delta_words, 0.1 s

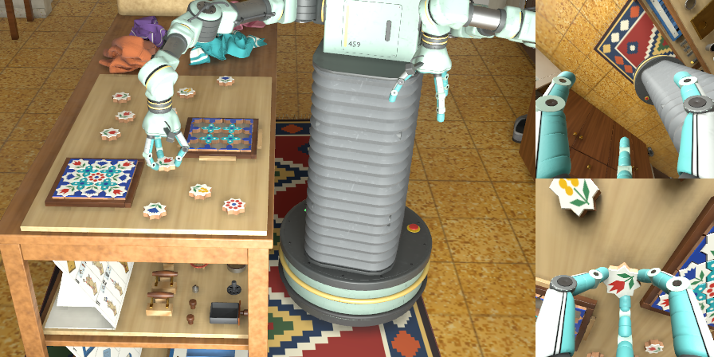R -259 958 1574, -1 100 0, -99 -1 13, 44, tips 0 -33 147, 23 14 146, -24 15 146. L 402 794 1597, 0 100 0, -96 0 27, 142, tips 0 82 147, 71 -41 147, -71 -41 147. Base. Camera 1018, 1 54 84, 100 -1 0

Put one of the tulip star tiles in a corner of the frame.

R right 38 up 10 away 27 cw 20 close 15t500508498i495493498m505497498 L right 0 B500500500
